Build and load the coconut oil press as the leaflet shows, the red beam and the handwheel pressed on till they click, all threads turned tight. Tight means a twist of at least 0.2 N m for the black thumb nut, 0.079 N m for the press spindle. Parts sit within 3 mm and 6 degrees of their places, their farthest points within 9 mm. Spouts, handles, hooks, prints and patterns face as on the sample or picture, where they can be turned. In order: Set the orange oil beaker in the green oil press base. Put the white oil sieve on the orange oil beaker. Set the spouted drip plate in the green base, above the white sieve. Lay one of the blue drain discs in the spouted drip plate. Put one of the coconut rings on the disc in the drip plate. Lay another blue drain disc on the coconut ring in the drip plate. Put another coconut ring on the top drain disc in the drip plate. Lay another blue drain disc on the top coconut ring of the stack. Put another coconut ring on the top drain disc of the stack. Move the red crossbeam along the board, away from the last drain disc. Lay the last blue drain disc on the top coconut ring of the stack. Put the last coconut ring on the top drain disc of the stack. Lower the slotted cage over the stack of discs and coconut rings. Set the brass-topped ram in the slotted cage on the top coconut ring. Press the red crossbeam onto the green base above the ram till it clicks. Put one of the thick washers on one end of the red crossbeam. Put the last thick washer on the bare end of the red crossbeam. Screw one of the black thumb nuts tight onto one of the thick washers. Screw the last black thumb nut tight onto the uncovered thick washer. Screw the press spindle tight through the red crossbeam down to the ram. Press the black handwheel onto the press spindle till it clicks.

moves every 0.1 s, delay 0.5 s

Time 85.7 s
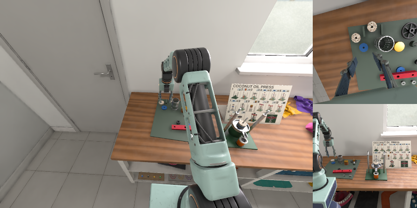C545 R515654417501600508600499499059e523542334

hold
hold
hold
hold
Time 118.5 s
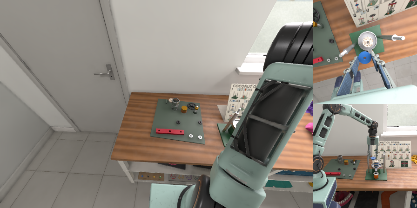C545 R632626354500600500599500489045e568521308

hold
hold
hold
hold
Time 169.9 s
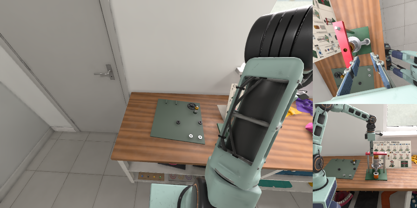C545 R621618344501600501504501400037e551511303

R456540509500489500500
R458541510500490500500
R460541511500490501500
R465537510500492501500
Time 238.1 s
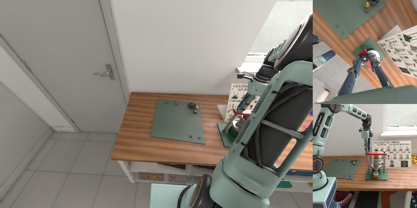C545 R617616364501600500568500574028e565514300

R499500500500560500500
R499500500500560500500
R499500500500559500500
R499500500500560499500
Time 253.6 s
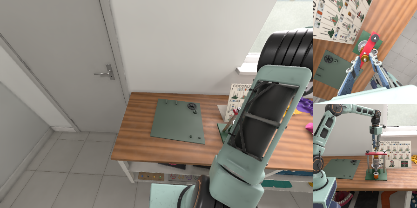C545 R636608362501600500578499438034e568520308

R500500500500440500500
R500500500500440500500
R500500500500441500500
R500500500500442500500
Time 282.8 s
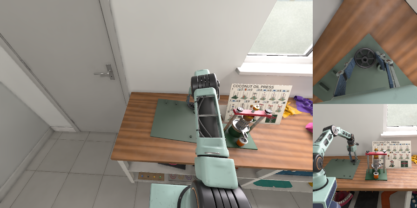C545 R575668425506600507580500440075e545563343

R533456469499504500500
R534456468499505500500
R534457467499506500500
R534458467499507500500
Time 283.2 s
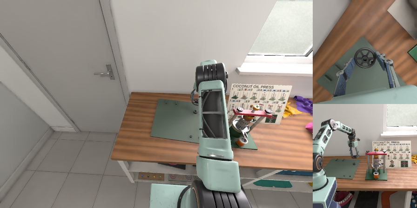C545 R583651418506600508580500440075e547546336

R535459466499507500500
R535461466499506500500
R535462465500506500500
R536463464500506500500
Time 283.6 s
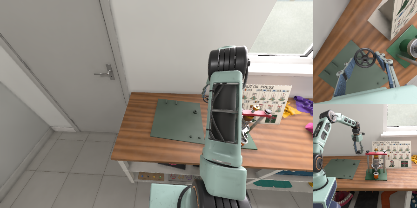C545 R597632404506600507577500436075e551532326

R536465463499504500500
R537468463499502500500
R534476464
R529486468
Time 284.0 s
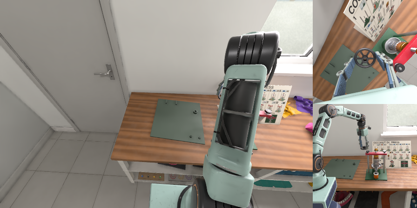C545 R613614389507600506570500428075e555522316

R520498476
R512508483
R505512490
R501512495
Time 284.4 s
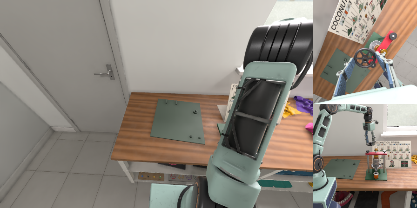C545 R628600373507600506566500425075e561517308

R500507499
hold
hold
R500500500
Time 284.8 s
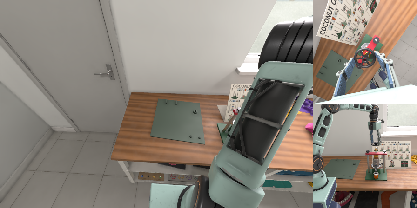C545 R636600363507600505566500425075e563516305

hold
hold
hold
R500501499500501499500
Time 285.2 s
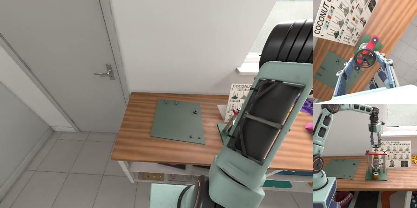C545 R636602362507600505566499425075e563516306

hold
R500503499
R500506500
R500509500
R500510500
R500510500
R500510500
R500513500
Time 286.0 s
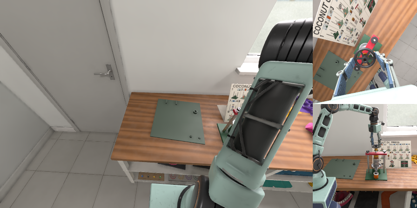C545 R636603362508600505565499424075e563516306

R500518500
R500521500
R500524500
hold
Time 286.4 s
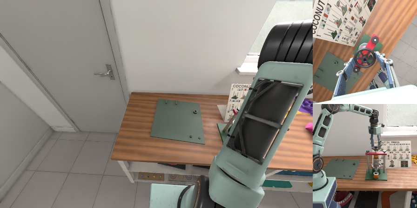C545 R636607362508600505565499424075e563517306

R500524500
hold
hold
R500521500498501501500
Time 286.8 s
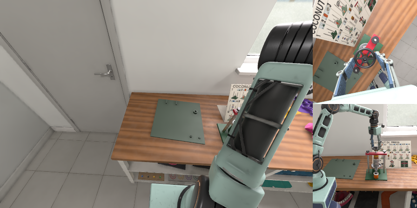C545 R637608363508599506566499424076e564517307

R500517501498502501500
R500511500498503501500
R500505500498503501500
R500501500498503501500
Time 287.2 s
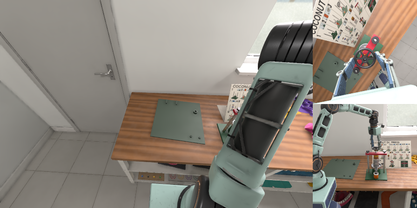C545 R637608363509599507566499424075e564517307

R500498500
hold
hold
hold
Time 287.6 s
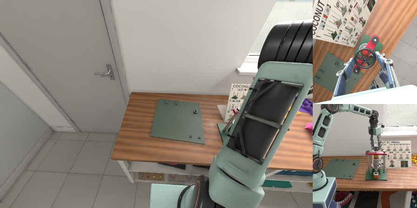C545 R637608362509599506564499423075e563516306

R500498500498501500510
hold
R499498500499501501500
hold
R500498500
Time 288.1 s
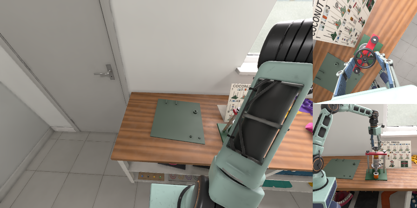C545 R636608362509599506563499422075e562516306

R500491500
R499487499
R496488496
R489488490500498500540
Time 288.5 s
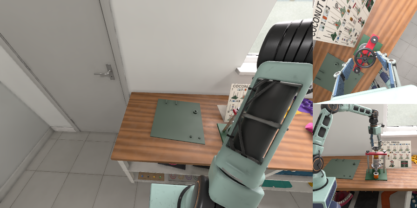C545 R636607362508600505562499422085e563517306

R481485481499496500540
R476477475499494500540
R474471473500493500540
R478471476500494500529
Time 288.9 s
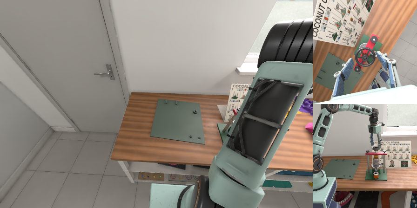C545 R636603362508600505562499421085e562515305

R484476482499495501500
R490486488499497501500
R494497494
R497502496
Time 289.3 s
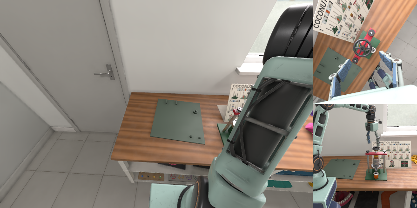C545 R628595353508600505567498426116e554506293

hold
hold
R500500500500499500500
hold
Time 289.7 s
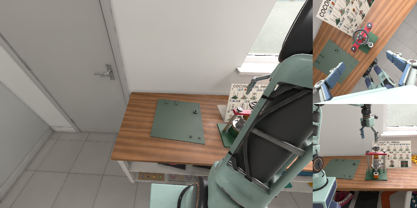C545 R621586346508600506571499430138e550502285

hold
hold
hold
hold
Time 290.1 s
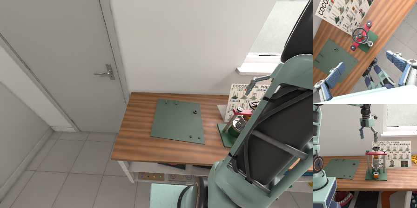C545 R621587346507600506571499430138e550502285

hold
hold
hold
hold
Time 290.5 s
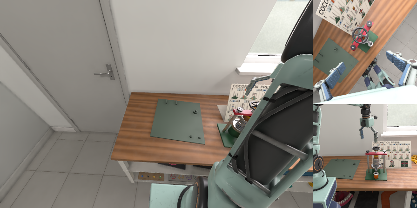C545 R621587346508600506572499431138e550502285

hold
hold
hold
hold
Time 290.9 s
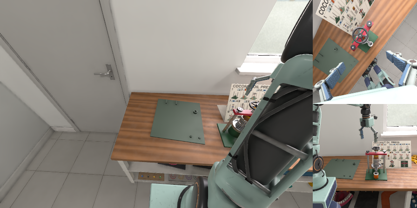C545 R621587346508600506572499431138e550502285

done
